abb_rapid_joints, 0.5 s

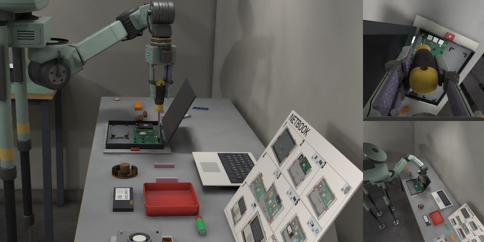R joints -38 114 70 112 -120 -98 -13, 591 -173 194, 0 -1 -100, -92 -39 0, 31. Torso joints 598. Base. Camera 486 -1881 592, 10 96 -28, 99 -9 4
MoveAbsJ [-37.7,113.6,70.0,112.0,-119.7,-97.8,-13.4], vmax, fine, tool0;
g_MoveTo 30.7;
Set_torso [598.5];
Set_base [0.0,0.0,0.0];

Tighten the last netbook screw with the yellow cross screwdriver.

MoveAbsJ [-37.5,113.3,70.6,112.6,-119.1,-97.3,-13.9], vmax, fine, tool0;
g_MoveTo 21.3;
Set_base [0.1,0.1,0.0];
